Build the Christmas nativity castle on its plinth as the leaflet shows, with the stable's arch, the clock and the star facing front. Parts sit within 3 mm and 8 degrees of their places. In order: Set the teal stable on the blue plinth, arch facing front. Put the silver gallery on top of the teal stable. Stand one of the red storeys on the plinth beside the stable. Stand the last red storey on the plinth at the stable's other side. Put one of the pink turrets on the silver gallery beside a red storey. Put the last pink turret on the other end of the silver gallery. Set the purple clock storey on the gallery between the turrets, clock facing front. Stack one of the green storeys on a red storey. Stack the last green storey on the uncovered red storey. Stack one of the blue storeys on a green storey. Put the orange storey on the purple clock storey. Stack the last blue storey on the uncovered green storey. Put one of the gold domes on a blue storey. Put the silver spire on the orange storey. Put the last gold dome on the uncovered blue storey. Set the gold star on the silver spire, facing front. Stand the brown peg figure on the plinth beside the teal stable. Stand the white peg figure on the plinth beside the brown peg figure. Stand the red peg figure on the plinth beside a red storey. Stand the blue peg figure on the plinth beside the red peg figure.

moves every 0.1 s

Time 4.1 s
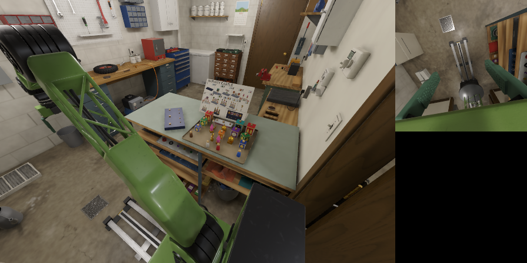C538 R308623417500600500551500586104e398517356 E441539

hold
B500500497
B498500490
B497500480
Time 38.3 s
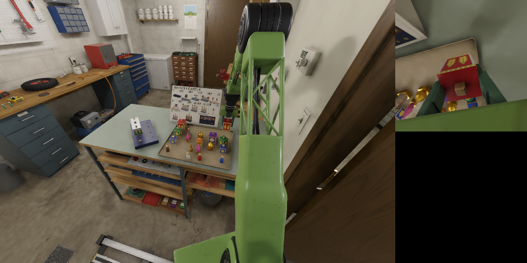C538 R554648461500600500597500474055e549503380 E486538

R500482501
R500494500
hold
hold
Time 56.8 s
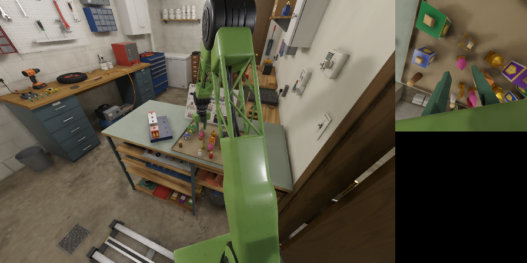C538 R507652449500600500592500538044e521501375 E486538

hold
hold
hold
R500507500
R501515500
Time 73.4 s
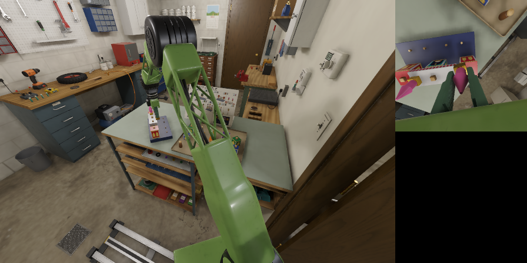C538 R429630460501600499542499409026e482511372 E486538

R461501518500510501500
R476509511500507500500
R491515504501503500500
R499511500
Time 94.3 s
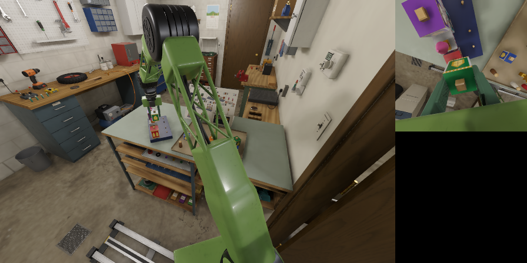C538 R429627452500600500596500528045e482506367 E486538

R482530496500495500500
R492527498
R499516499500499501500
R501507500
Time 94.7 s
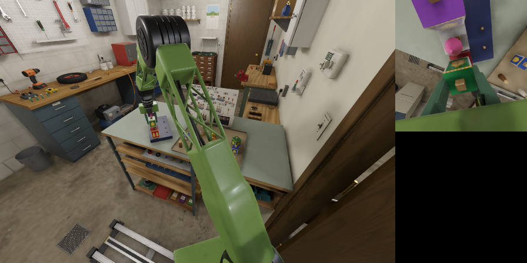C538 R424638451500600500595500533045e477511370 E486538

R500501500500500500500
R500500500
hold
hold
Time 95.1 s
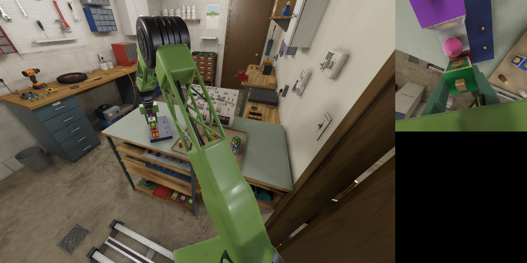C538 R424638451500600500595500533045e477511370 E486538

hold
R501503500
R502506499500499500500
R502508499
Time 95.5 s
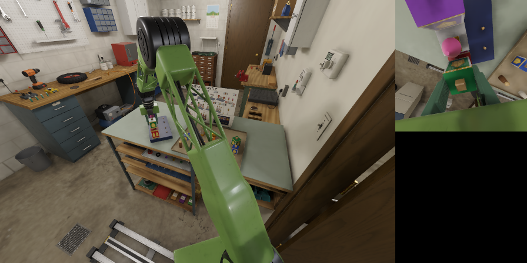C538 R425640450500600500594500533045e477511370 E486538

R501507500
R500507500
R499507500
R499504500
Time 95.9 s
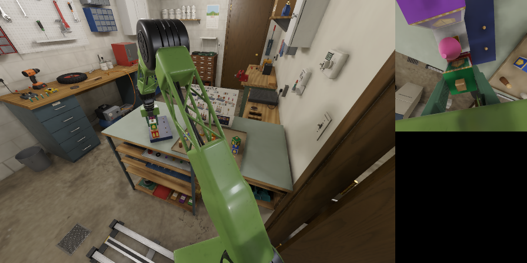C538 R425643450500600500594500533045e476512371 E486538

hold
R500500500
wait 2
R500500500500500500513
hold
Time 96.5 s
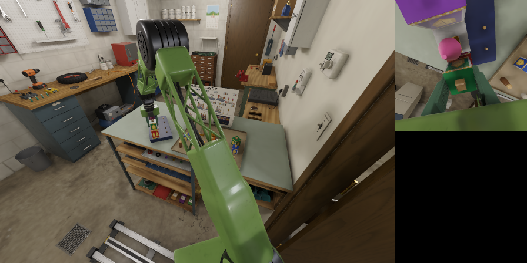C538 R425643450500600500594500533047e476513372 E486538

hold
hold
R500494500
R500484500
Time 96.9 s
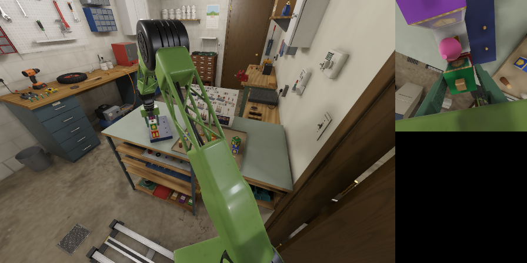C538 R425642450500600500594500533058e476512371 E486538

R502472496500499500500
R504461489
R514464485500498500500
R532479487500497500500
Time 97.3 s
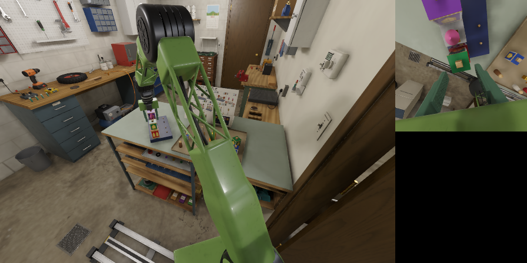C538 R427628447500600500594500535058e481505364 E486538

R545496494500498500504
R550505499
R546515503500499500500
R540526504
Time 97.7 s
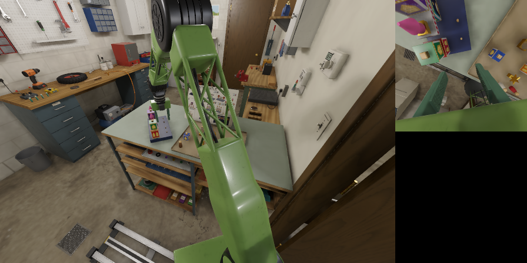C538 R447630446499600501593500537062e492499363 E486538

R529536503499499499500
R519541502
R510538502
R505530500
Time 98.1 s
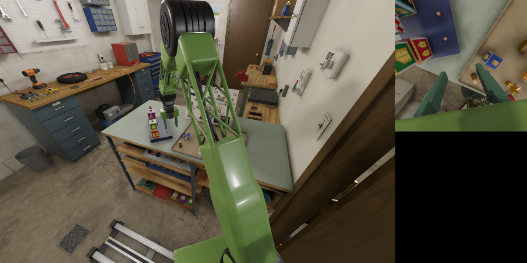C538 R457646447500600499592500538062e493504370 E486538

R501518500
R500508500
hold
hold
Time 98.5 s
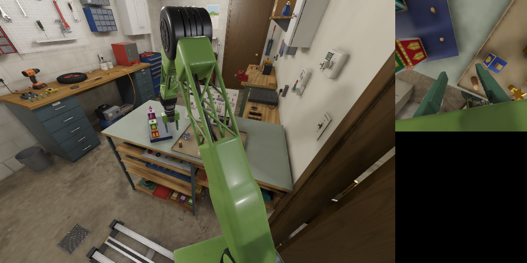C538 R457651447500600500592500538062e492506373 E486538

hold
B500500495
B500500483
B500500471
B500500470
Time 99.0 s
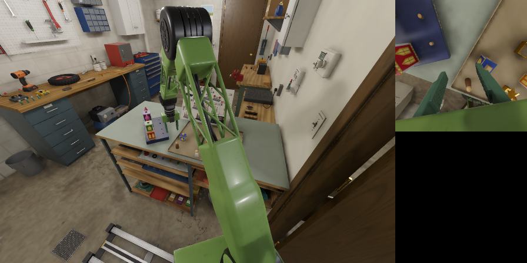C538 R457651447500600500592500538062e492506373 E486538

B500500482
hold
hold
hold
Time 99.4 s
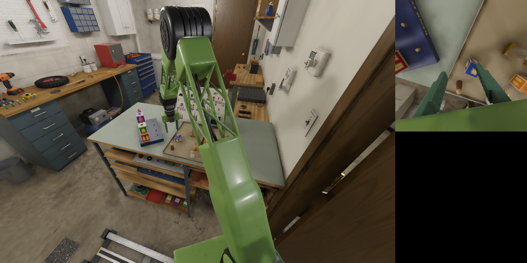C538 R457651447500600500592500538062e492506373 E486538

hold
R510499499
R523499497500499500500
R537498495500498500500
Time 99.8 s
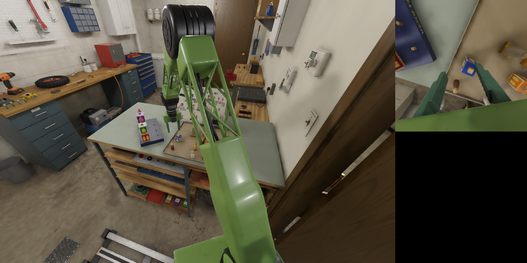C538 R462650446500600500592500539062e495505372 E486538

R546498494500497500500
R552497494
R554497494500498500500
R553497494500497500500
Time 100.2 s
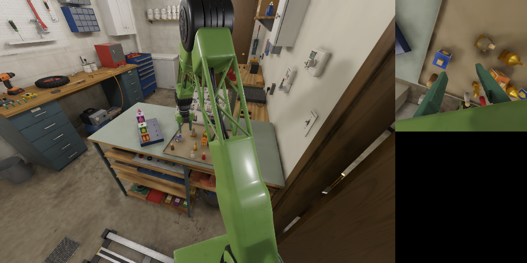C538 R483650444500600500591500542062e508500371 E486538

R553497493500497500500
R553498493500498499500
R553498494500498499500
R553497494500497500500
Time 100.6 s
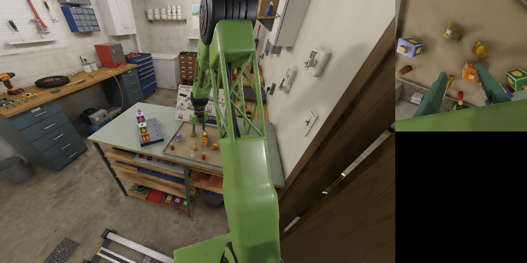C538 R506648441500600500589500545062e521496369 E486538

R554497494500497500500
R553497493500498499500
R553497493500498499500
R553497494500497500500
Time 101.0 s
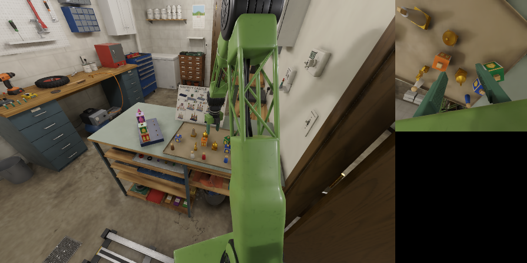C538 R526647439500600500587500548062e534493366 E486538

R553498494499497500500
R550501494500498499500
R545505494500498499500
R529512496
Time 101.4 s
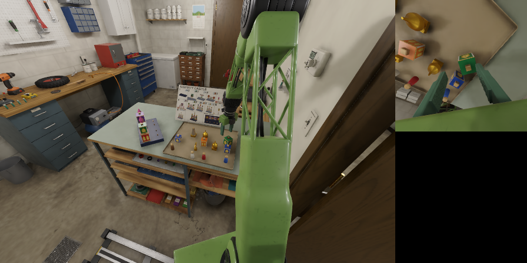C538 R551648436500600500585500552062e547492366 E486538

R512517499
R501513500
hold
hold
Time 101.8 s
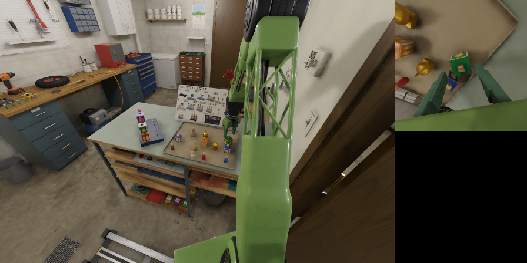C538 R554653435500600500585500553062e549495369 E486538

hold
hold
hold
R500506501
R500513501
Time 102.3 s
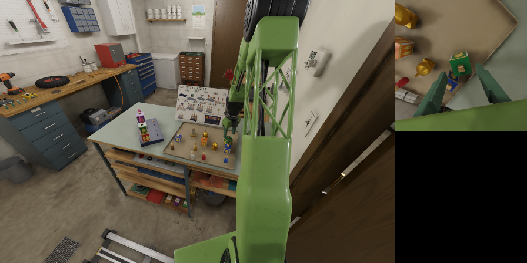C538 R554652435500600500585500552062e549495369 E486538

R500518501
R500519500
R500520500
R500520500
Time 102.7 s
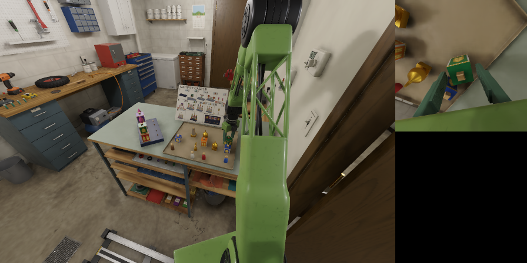C538 R554661436500600500585500552062e549499375 E486538

R500517499
R500513499
R500507500
hold
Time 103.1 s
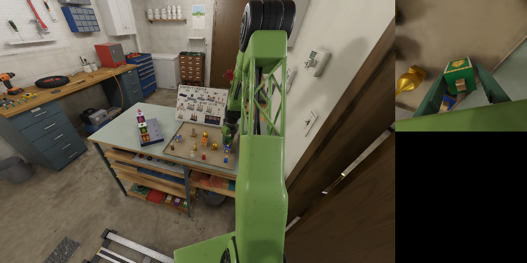C538 R554667436500600500585500552062e549503379 E486538

hold
R500499500500500500460
R500500500500500500460
R500500500500500500460
